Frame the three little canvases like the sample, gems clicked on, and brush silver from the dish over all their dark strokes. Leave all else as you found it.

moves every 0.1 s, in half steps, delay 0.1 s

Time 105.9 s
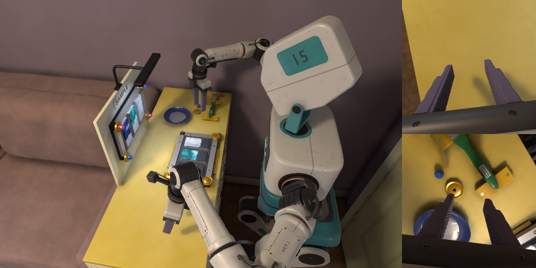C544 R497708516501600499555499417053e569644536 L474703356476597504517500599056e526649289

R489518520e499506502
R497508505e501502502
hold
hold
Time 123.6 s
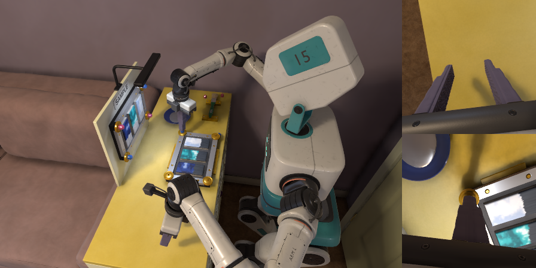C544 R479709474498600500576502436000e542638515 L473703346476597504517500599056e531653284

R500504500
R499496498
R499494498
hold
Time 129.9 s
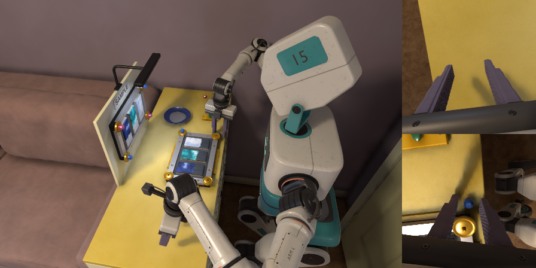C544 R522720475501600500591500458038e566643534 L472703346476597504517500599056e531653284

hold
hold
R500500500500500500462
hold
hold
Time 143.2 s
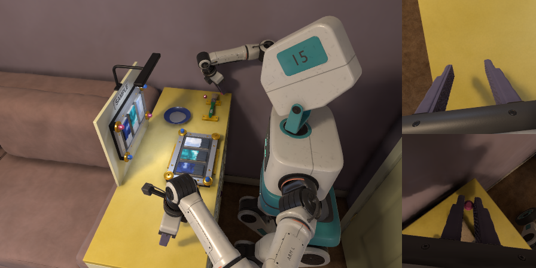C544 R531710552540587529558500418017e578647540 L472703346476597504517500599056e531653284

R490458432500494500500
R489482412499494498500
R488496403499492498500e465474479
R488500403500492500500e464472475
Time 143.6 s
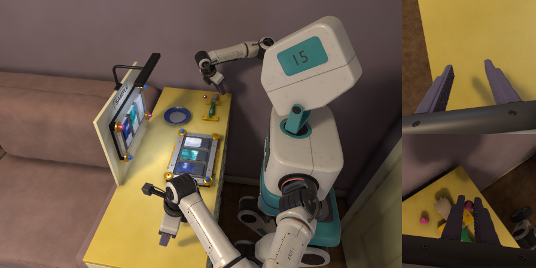C544 R528705534539586532563501422017e573641536 L472703346476597504517500599056e531653284

R486500404498492501500e459476473
R486502402498492499500e454478470
R486502402498494499500e450476465
R486502402498494501500e451476460
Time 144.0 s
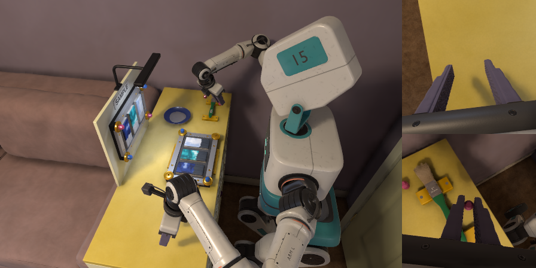C544 R525704513537586535567501426017e563636529 L472703346476597504517500599056e531653284

R486502402498492501500e450478456
R488500401498492501500e448480451
R488502401498492501500e448482444
R486502402498492501500e449484440
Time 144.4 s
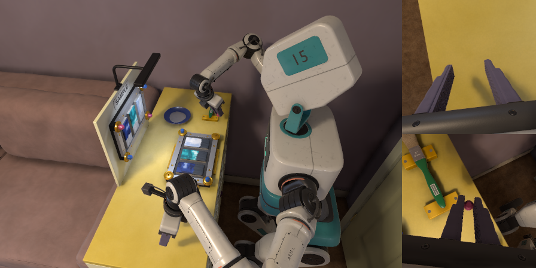C544 R522705491534586537572501431017e551631518 L472703346476597504517500599056e531653284

R486500402498492501500e450488436
R487500408498492501500e454490434
R490508424498494501500
R492514446498496501500
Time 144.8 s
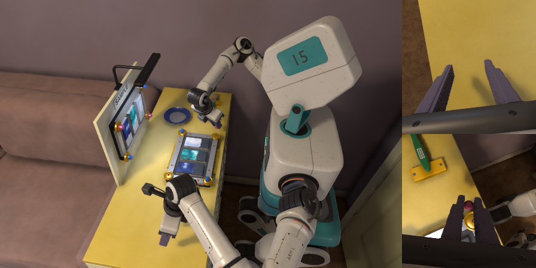C544 R519705471532586539576501435017e540629504 L472703346476597504517500599056e531653284

R496510474
hold
R500500500
hold
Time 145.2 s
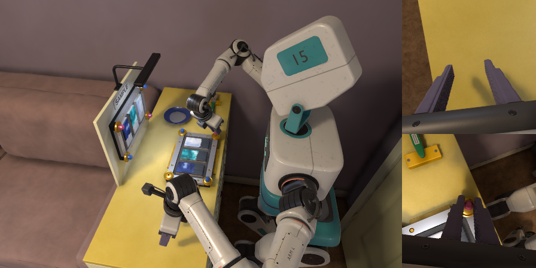C544 R518706468532587538576501436017e538629502 L472703346476597504517500598056e531653284

R498502501
R498508501
R500514500
R500516500
R501514502
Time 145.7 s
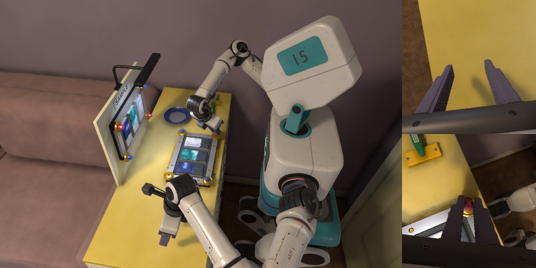C544 R518708468532587538576501436017e538630502 L472703346476597504517500599056e531653284

R501510502
hold
hold
R500502500500500500510
hold
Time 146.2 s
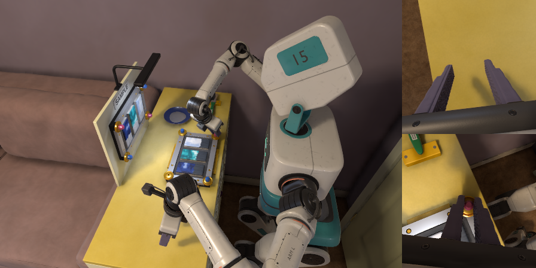C544 R518710468532587538576501435017e537631502 L472703346476597504517500599056e531653284

hold
hold
R500490500
R500470500
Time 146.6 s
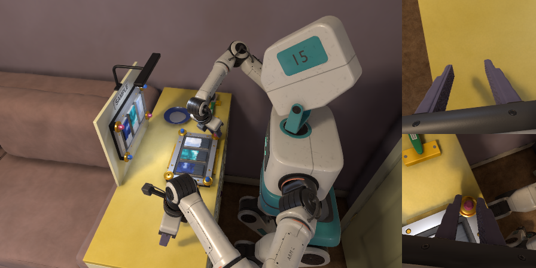C544 R518709468532587538576501436027e537631502 L472703346476597504517500599056e531653284

R498468499492500507500
R498488499476500518500
R498502499465500529500
R499504496458500533500e580510593
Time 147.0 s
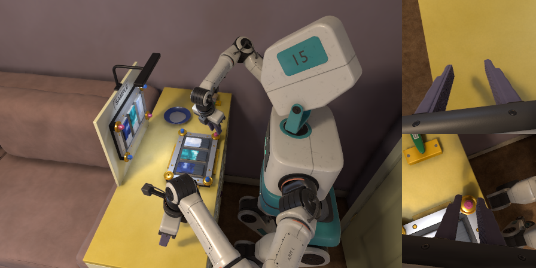C544 R518706468520595524576501436027e546629513 L472703346476597504517500598056e531653284

R499502496461500530500
R497500497470500526500
R497500497480500516500
hold
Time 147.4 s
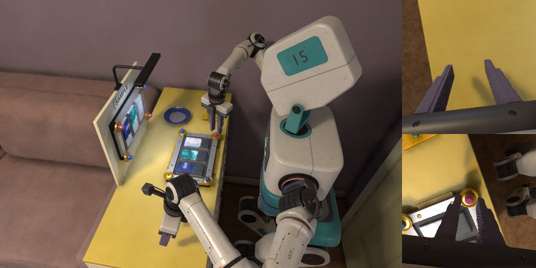C544 R517706467500600501576501436027e561634527 L472703346476597504517500598056e531653284

hold
hold
hold
R500500500500500500473
R500500500
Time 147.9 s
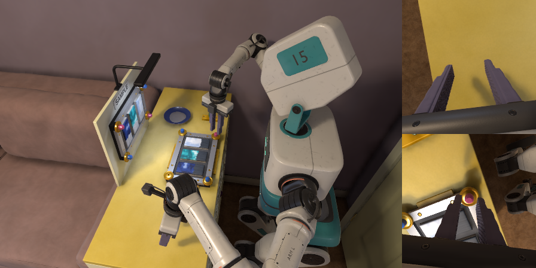C544 R517706467500600500576500436027e561634528 L472703346476597504517500599056e531653284

hold
hold
hold
hold
hold
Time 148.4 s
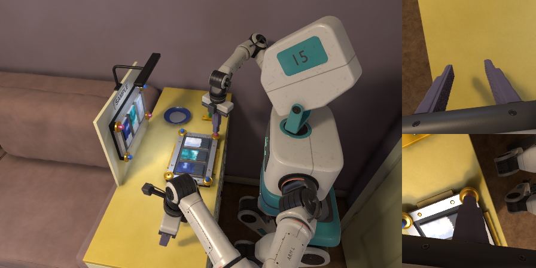C544 R517706467500600500576500436000e561634528 L472703346476597504517500599056e531653284

hold
R500504500
R502510501
R502514501
R500512500
R500508500
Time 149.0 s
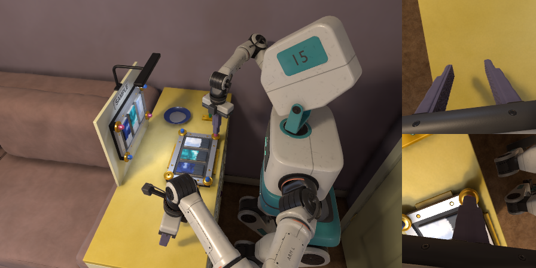C544 R517708467500600500577500436000e561635528 L472703346476597504517500599056e531653284

hold
hold
R500512500
R500518500
R500526500
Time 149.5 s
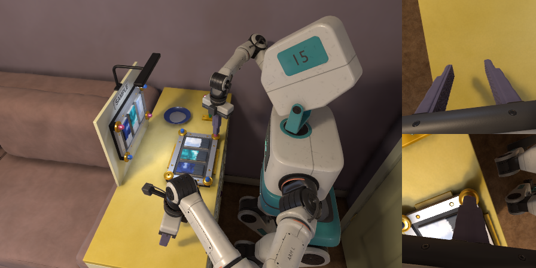C544 R517708467499600500576501436000e561635528 L472703346476597504517500599056e531653284

R500534500
R501540502
R501544502
R501544502
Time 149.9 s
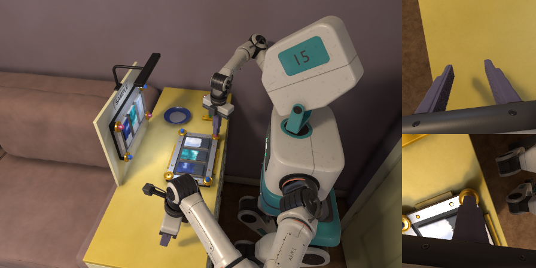C544 R517709467498600501576502436000e560636528 L473703346476597504517500599056e531653284

hold
hold
R501530502
R501514502
R500498500
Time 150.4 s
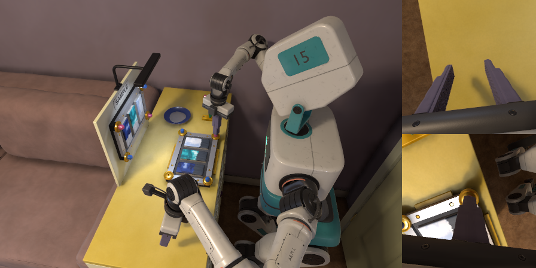C544 R517709467500600500576501436000e560636528 L472703346476597504517500599056e531654284

R500482500
R500480500
hold
hold
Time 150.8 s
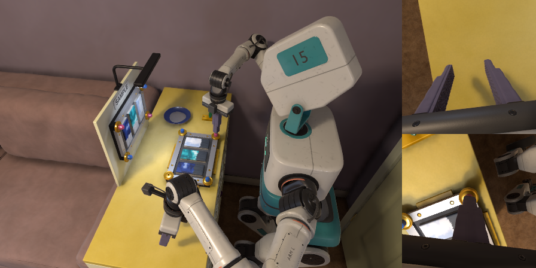C544 R517706467500600500577500436000e561635528 L472703346476597504517500599056e531653284

hold
R496500530503498497531e513502509
R492500565507494494500e522510518
R489500589508492493500e526518524
R486502602510492493500e526520524
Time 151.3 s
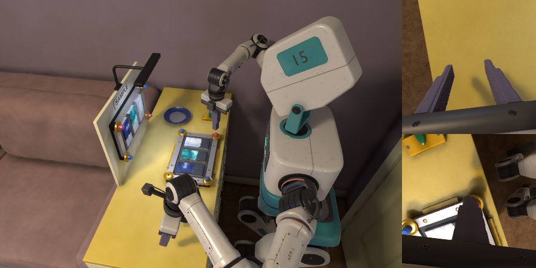C544 R516706476503600503578500438008e565637531 L472703346476597504517500599056e531653284

R486502606512490492500
R486500608514490492500
R486500608514490492500
R486500608512490492500
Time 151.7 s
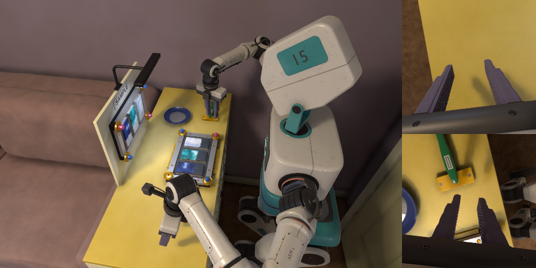C544 R514706500508599512583500444031e570642536 L472703346476597504517500599056e531653284

R486500608515490494500e515508508
R487500610515490494500e510506505
R484496609515490494500e506506505
R484498609515490494500e501504502
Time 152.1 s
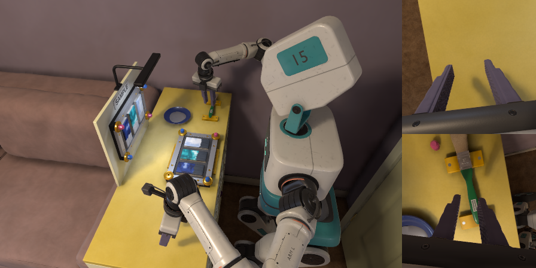C544 R511706524513597521587499450031e572644537 L472703346476597504517500599056e531653284

R484500609515490494500e498504501
R483504605515490495500
R486518579512492497500
R492530550508496498500
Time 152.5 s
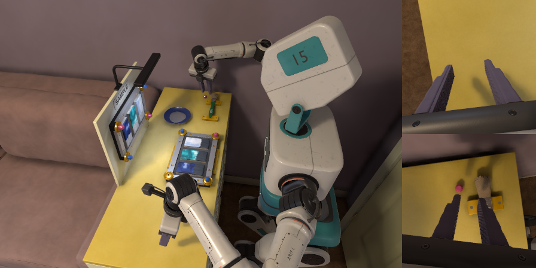C544 R508707547516594531590500456031e572646538 L472703346476597504517500599056e531653284

R495520524
R498506507
hold
hold
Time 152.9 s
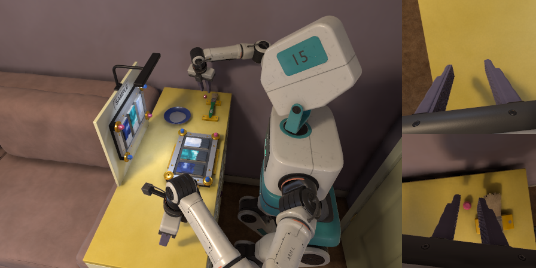C544 R508710552516593534590500457031e571647538 L472703346476597504517500599056e531653284

hold
hold
R498526499
R498548499
R500544500
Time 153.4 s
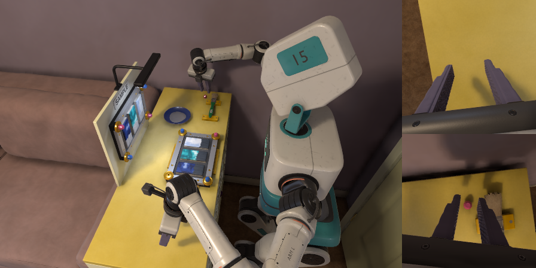C544 R507714552516593534590500457031e571649538 L472703346476597504517500599056e531653284

R500526500
R499512498
hold
R500500500
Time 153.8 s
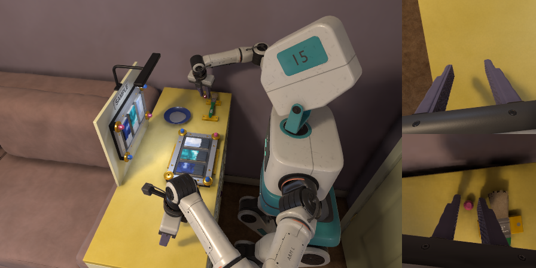C544 R507719552516593534590500457031e571650539 L472703346476597504517500599056e531653284

hold
R500500500500500500469
hold
hold
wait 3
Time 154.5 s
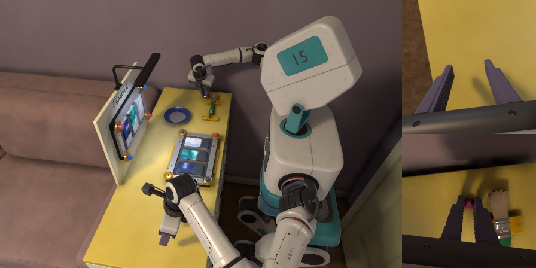C544 R507719552516593534590500457016e571650539 L472703346476597504517500599056e531653284

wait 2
R500478500
R499456496500498500500
R493440477500490500500
R487440456500482500500e494468487
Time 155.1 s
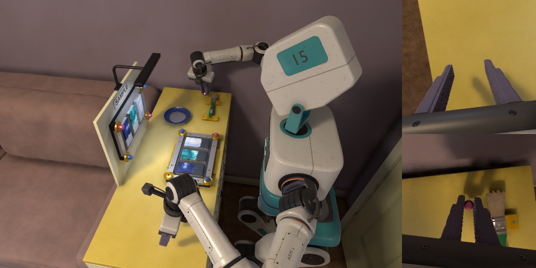C544 R506711550514593534592500460016e571648538 L472703346476597504517500599056e531653284

R479458429500472500500
R475482407500466500500
R470496398500462500500
R469502396500460500500
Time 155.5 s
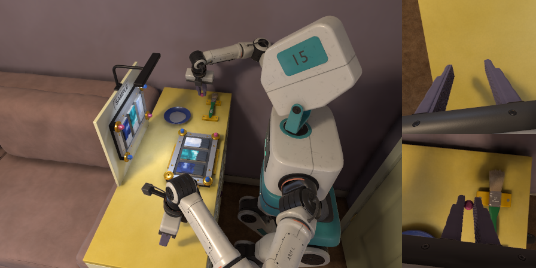C544 R501705531505593538599501485016e566642534 L472703346476597504517500599056e531653284

R471502396499462498500e465480475
R472500398498462499500e462478470
R469500396498460501500e461480468
R469502396498460501500e458484464
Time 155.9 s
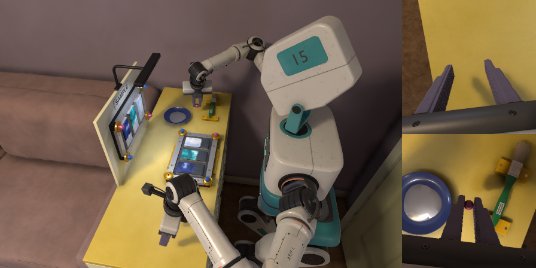C544 R495705511496593538599500511016e560639530 L472703346476597504517500599056e531653284

R469500396498462501500e457486461
R471500396498462501500e458488458
R471500396498460501500e457490454
R471500396500460500500e457490452
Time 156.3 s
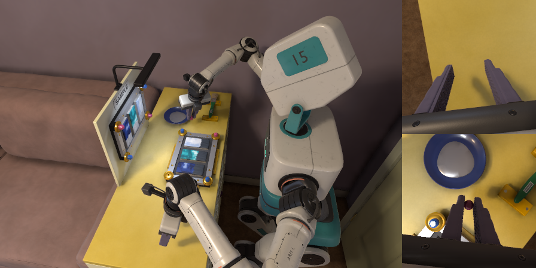C544 R487705485483593534590500544016e547635518 L472703346476597504517500599056e531653284

R471500396500460500500e458492448
R471500396498460501500e459496447
R471500396498462501500e461500447
R471500396498462501500e464500442
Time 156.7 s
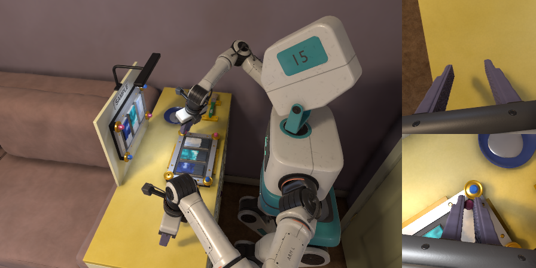C544 R480705461474593527572500569016e538634506 L472703346476597504517500599056e531653284

R471500394498460501500e466502441
R473500393498460501500e468504441
R473500395501460502500
R473500393501460502500
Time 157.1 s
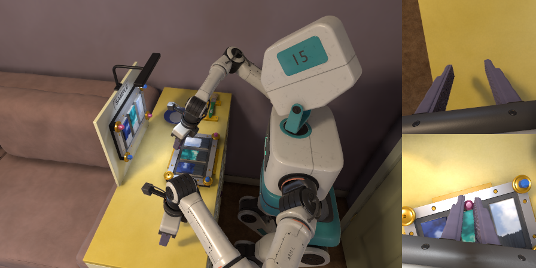C544 R474705438467593518548500588016e530634492 L472703346476597504517500599056e531653284

R473500393498462501500
R474500397498462501500
R480508418498470501500
R485514442499478502500
